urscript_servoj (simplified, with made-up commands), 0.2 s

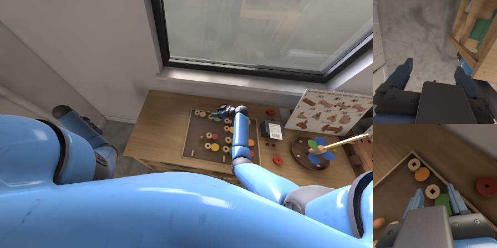R joints 4 17 77 36 -71 -60, 629 -128 888, 41 53 -75, 79 -62 0, 53. L joints 59 27 77 0 -104 -60, 341 659 917, 0 0 -100, 0 -100 0, 94. Torso joints 742. Base. Camera 95 10 1650, 47 7 -88, 15 -99 0
right: servoj([0.0656, 0.2916, 1.3494, 0.6206, -1.2450, -1.0559])
right: rq_move(111)
left: servoj([1.0385, 0.4693, 1.3471, -0.0007, -1.8163, -1.0386])
left: rq_move(0)
set_torso([0.742])
set_base([0.000, 0.000, 0.0000])

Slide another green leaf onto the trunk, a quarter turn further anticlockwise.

right: servoj([0.0382, 0.3295, 1.2344, 0.6599, -1.2118, -1.1614])
left: servoj([1.0395, 0.4675, 1.3514, 0.0003, -1.8184, -1.0395])
